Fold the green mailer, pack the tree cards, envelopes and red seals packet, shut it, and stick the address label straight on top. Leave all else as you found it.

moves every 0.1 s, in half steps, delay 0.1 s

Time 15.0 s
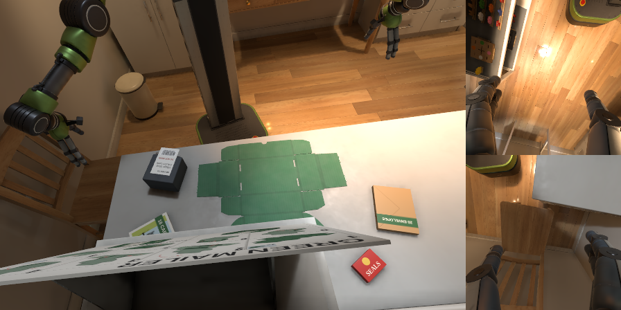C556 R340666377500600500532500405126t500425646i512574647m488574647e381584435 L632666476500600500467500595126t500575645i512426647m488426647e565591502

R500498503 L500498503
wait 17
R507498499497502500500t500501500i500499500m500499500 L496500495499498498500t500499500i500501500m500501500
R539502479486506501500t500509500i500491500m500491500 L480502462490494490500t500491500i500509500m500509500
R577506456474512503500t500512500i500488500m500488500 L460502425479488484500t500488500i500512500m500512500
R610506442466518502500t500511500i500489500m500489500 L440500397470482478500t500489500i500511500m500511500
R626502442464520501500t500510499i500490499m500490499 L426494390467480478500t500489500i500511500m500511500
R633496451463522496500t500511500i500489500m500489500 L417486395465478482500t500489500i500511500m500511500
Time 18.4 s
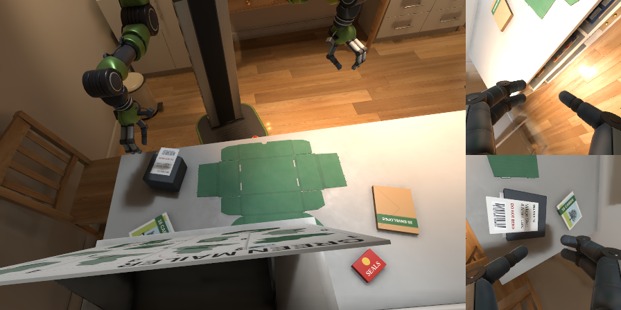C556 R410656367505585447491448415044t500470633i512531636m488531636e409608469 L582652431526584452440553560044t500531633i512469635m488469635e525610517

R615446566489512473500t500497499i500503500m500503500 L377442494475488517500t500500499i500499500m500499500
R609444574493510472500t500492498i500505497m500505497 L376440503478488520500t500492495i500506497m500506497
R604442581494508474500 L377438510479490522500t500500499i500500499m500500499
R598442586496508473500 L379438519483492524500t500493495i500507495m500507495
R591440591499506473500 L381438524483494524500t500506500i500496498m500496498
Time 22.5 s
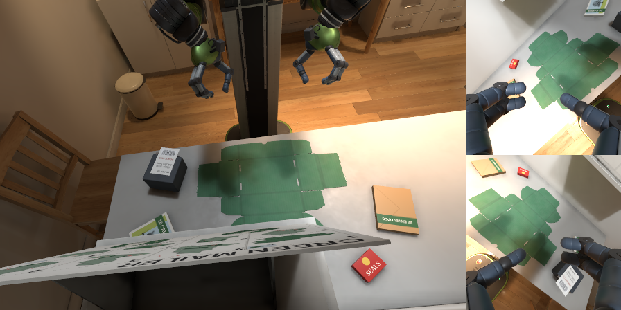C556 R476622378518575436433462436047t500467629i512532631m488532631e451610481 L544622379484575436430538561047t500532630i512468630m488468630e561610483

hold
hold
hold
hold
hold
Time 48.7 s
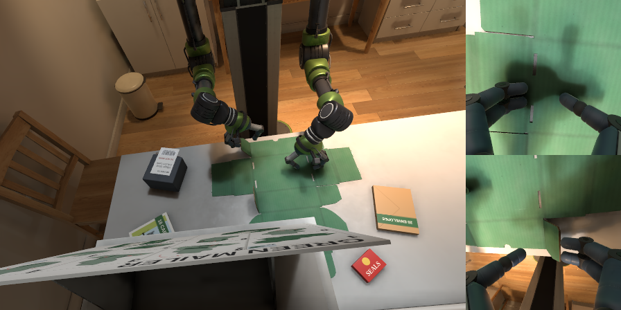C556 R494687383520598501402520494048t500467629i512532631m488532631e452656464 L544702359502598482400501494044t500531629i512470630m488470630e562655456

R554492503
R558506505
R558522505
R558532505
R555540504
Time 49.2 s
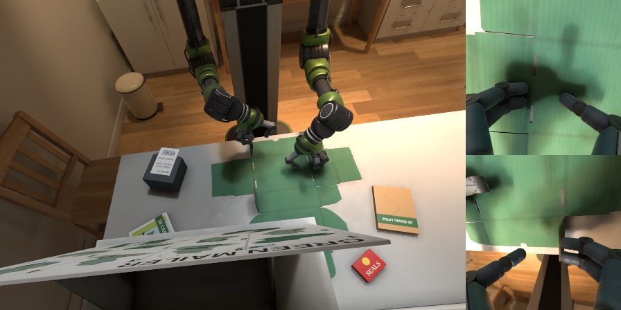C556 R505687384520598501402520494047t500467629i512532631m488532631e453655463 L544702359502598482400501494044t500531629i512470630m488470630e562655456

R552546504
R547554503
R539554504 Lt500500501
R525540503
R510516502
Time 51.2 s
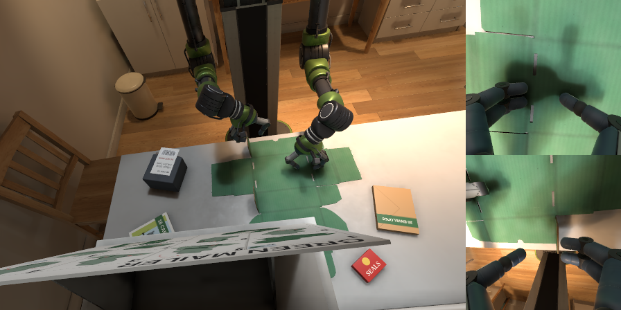C556 R496681382521598501402521494047t500467629i512532631m488532631e452655460 L544702359502598482400501494044t500531629i512470630m488470630e562655456

R412506430 Lm500496504
R413512431
R416522434
R418536440
R421546443
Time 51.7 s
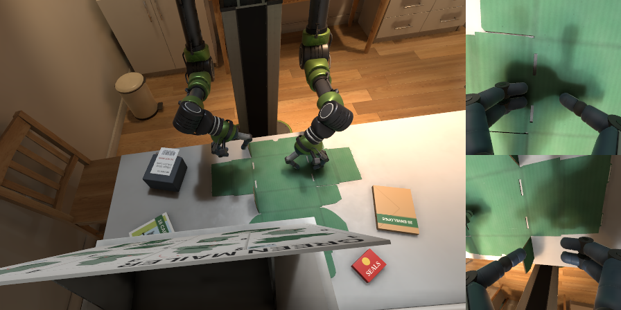C556 R478684367521598501403521494047t500467629i512532631m488532631e451654448 L544702359502598482400501494044t500531629i512470630m488470630e562655456

R423554446
R428556450
R443554458
R462550472
R482544484
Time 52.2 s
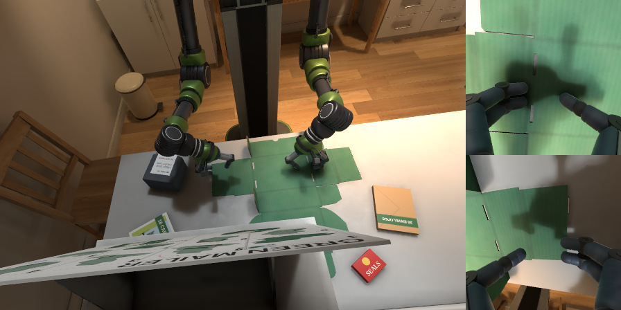C556 R463695357521598502402521494047t500467629i512532631m488532631e447651439 L544702359502598482400501494044t500531629i512470630m488470630e562655456

R496540495
R510526500
R520512502
R520494502
R514478501 Lt500500501
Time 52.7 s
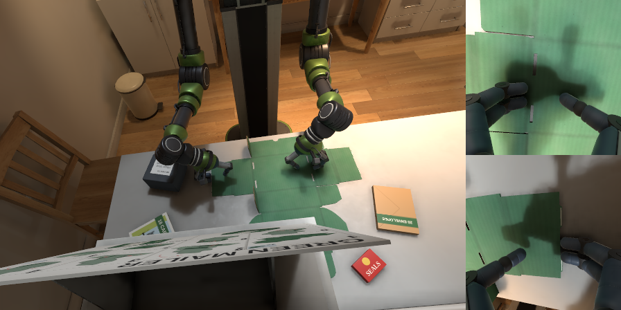C556 R464702355521598501402521494048t500467629i512532631m488532631e447651439 L544702359502598482400501494044t500531629i512470630m488470630e562655456

R514462501
R518448503
R525442503i500496499m500496499 Lt500501501
R534442504
R542448504i500494499m500494499 Lt500502501m500498504
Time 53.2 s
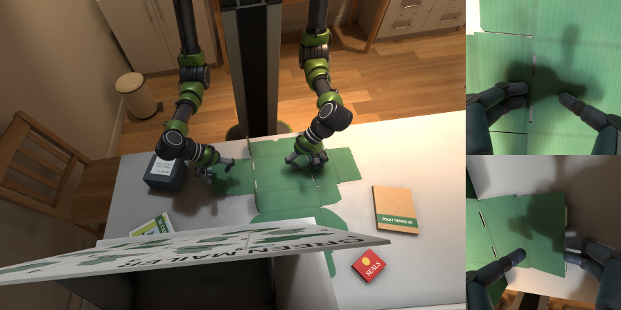C556 R466693355520598501402520494051t500467629i512535631m488535631e448651439 L544702359502598482400501494044t500530630i512470630m488469631e561655456

R549454504i500494498
R555462504i500493498m500493498
R551470505 Lm500498504
R508486501m500494499 Lm500498504
R458506498i500499501m500499501 Lt500502500
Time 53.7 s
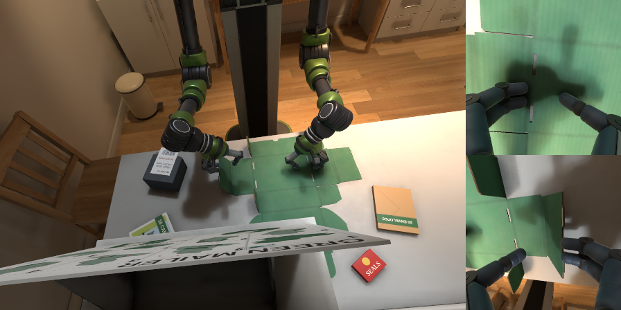C556 R475684356520598501402520494045t500467629i512529629m488530629e450651439 L544702359502598482400501494044t500531630i512470630m488470631e562655456

R425532496i500502501m500502501
R423558498i500503501m500503501
R446580500
R474588500
R515562503m500501500
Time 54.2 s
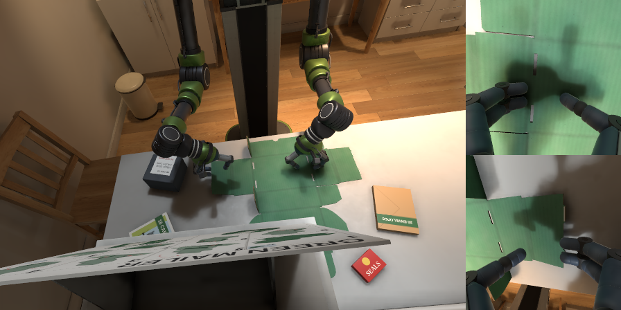C556 R463694355521598501402521494047t500467629i512531630m488531630e447651439 L544702359502598482400501494045t500532629i512470630m488470631e562655456

R547522503 Lt500500501
R559474503496500501500
R558442505492500499500
R551426505486500499500
R546420506485500497500 Lm500497503
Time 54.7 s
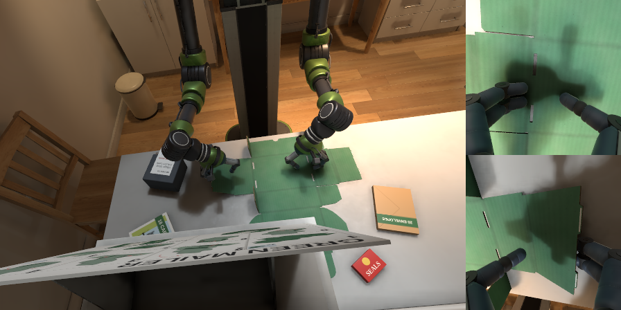C556 R472694356521598499402521493047t500467629i512532631m488532630e450652442 L544702359502598482400501494044t500532630i512470630m488470631e562655456

R548422505482500494500
R551424505481500492500 Lt500500499
R559430506481498489500 Lt500501500
R565436507481498489500 Lt500501500
R573444508483498488500
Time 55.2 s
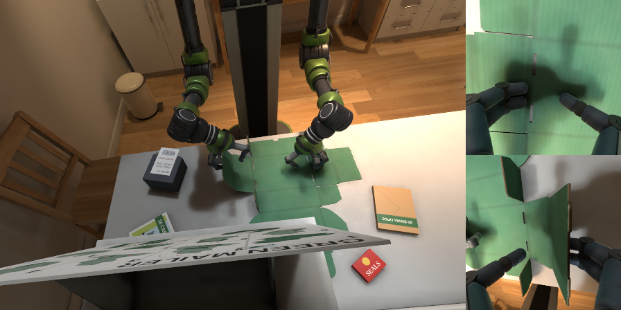C556 R481680356524596487403523491048t500467629i512532631m488532630e451653445 L544702359501598482400500494044t500531629i512470630m488469631e562655456

R576454508484498490500 Lt500500501m500498503
R580462507486498489500i500499500
R585468506488498489500m500499501
R587476506493498488500
R587478509495498491500
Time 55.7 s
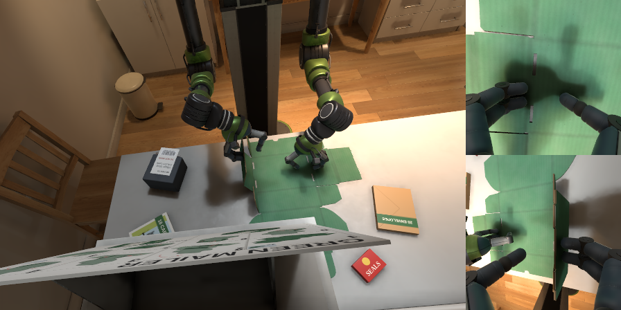C556 R499669358533592476406530486048t500467629i512532631m488533631e454654448 L544702359502598482400501494044t500531629i512470630m488469630e562655456

R577462512486498496500
R561446515474500500500m500498499
R538452513476500502500
hold
R504490502
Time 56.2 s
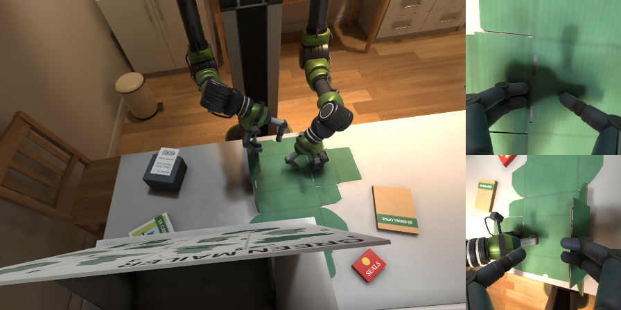C556 R512661360534588466406530482047t500467629i512532631m488531631e456654451 L544702359501598482400500494044t500531630i512470630m488470630e562655456

Rm500501500 Lm500498503
hold
hold
R507516502505502506500t500505500i500495500m500495500 L502496506501498502500t500502500i500498500m500496503
R514534501512506511500 L505478509
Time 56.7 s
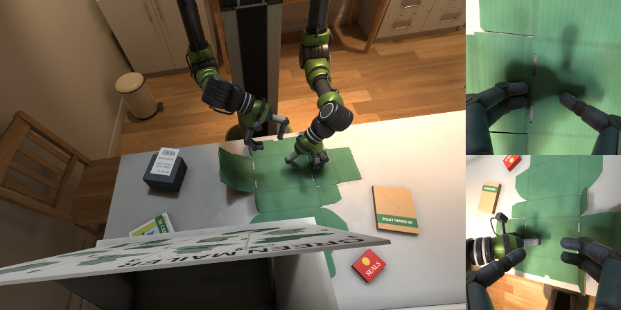C556 R512661360535587465406530481047t500467629i512531631m488532631e456654451 L544702359501598482400500494044t500531630i512470630m488470630e562655456

R520550502517506517500i500495500m500495500 L512468521502500506500m500496503
R520556502518506519500i500498499m500498499 L521466535502502509500m500499500
R521564506516506520500t500507497i500494498m500495498 L532474552502502512500m500501498
R521570506516506520500t500502500i500498500m500498500 L538482562503502513500m500502498
R519580508512506518500t500506498i500495499m500495499 L540488568504502515500
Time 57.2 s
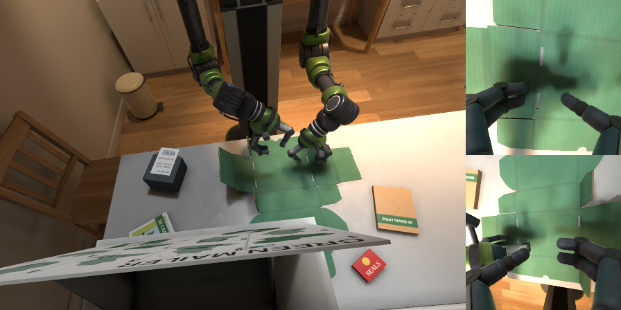C556 R516672360522594475403519488032t500475628i512524630m488525629e459653448 L547697366496599484400495495048t500533630i512469630m488467632e562655462

R515586506511504514500t500498502i500502501m500501501 L541488567507502515500m500501499
R508596504 L541490567507502515500
R504600502504500505500 L543490568507502515500
R500598503 L541490570507502515500
R498586504 L538490567506502513500
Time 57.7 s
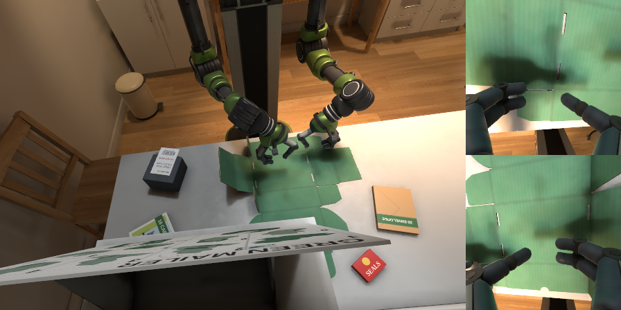C556 R519692361513597481401512491034t500474629i512525630m488525630e459653448 L556695380485598488401484496048t500533630i512469630m488468631e561656471

R497570503 L528492547
R498552501
R498532501 L503498507501500502500
hold
Rm500502504
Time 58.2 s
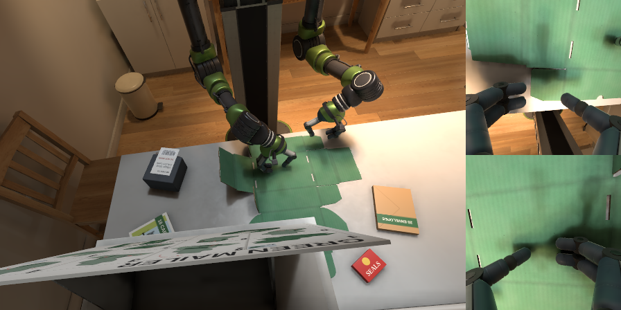C556 R518702360513597480401511491033t500474630i512525630m488523627e459653449 L560693387480597490402479496048t500533630i512469630m488468631e560655474

Rm500503506
Rm500504507
Rm500505508
L498510501506500501500
Rm500506508 L497526503513500500500
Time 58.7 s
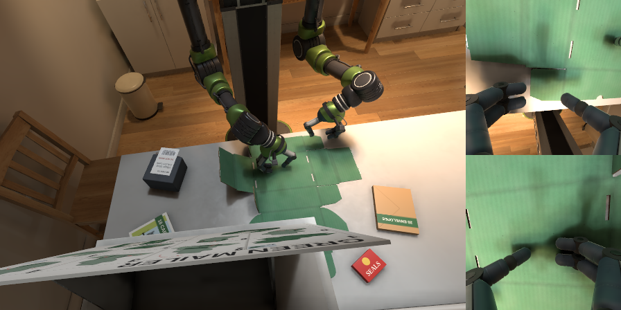C556 R518702361512597480401511491033t500474630i512525630m488523627e459653449 L560694387479597490402479496048t500533630i512469630m488468631e560655474

Rm500507509 L494540502517500502500
L493546501513500500500
Rm500508509 L492538499
L486524499503500500500
Rm500508509 L484504500
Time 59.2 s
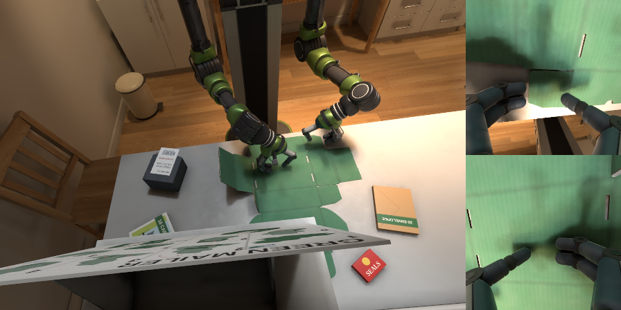C556 R518702361512597481401510491034t500474630i512525630m488524629e459653449 L558702388479598498402479494048t500533630i512469630m488468631e561656471

Rm500509509 L487486500
L492472499
Rm500510508 L492462499
L486458499
Rm500511508 L480456498
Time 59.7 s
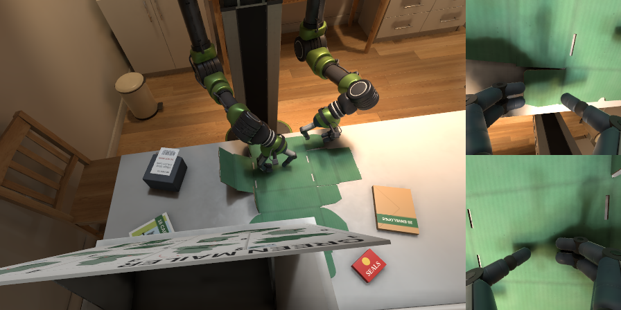C556 R518702361512597481401510491034t500474630i512525630m488524630e459653449 L556696387479598498402479494049t500533630i512467630m488467631e561656471

Rm500511509 L475456497i500501500
L470458498
Rm500512509 L468462498
L462468497
L459472497
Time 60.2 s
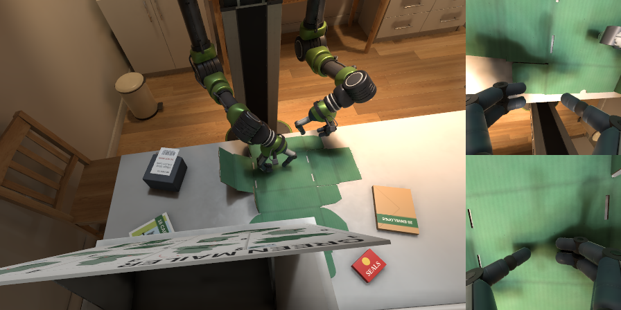C556 R518702361512597481401510491034t500474630i512525630m488524630e459653449 L550688387479598498402479494048t500533630i512468630m488468631e561656471

Rm500513509 L453476497
L449486497
Rm500514509 L443498497
L442514495
L441528497500500500500
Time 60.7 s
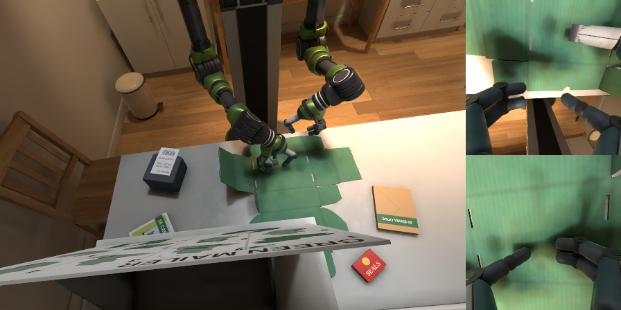C556 R518702361512597481401510491034t500474630i512525630m488524630e459653449 L540685387479598498402479494048t500533630i512468630m488468631e561656471

Rm500515509 L443538497
L446544497
L451550496
Rm500516509 L456556497
L466548496
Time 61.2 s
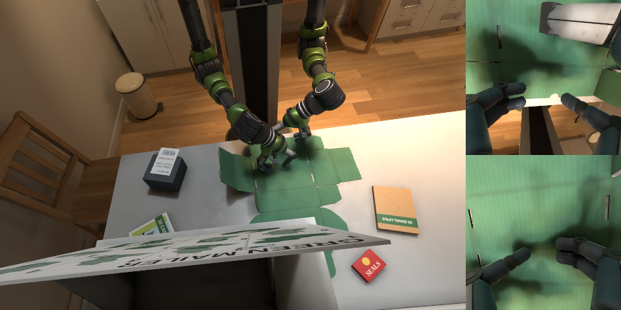C556 R518702361512597481401511491034t500474630i512525630m488525630e459653449 L528695386480598499402480494048t500533630i512468630m488468631e562656473

L480530498
Rm500516509 L502496499
L524460501
Rm500517509 L545434502
L561426502
